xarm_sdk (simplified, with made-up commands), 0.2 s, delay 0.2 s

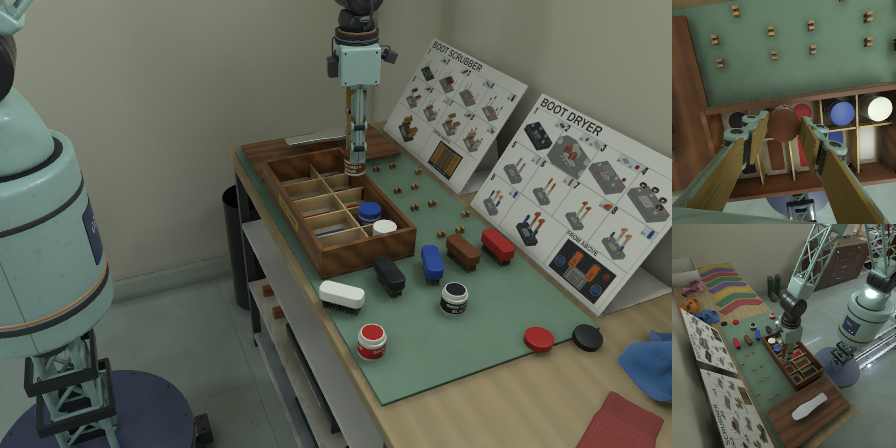R 714 8 959, 1 -1 -100, -27 -96 0, 49. Base. Camera 229 -1028 1525, 32 76 -56, 92 -39 0
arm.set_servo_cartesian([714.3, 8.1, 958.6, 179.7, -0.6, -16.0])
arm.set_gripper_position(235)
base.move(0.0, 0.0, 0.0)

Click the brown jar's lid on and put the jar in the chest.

arm.set_servo_cartesian([699.3, 43.3, 958.8, 180.4, 0.2, -15.7])
arm.set_gripper_position(188)
base.move(-0.1, 0.1, 0.0)
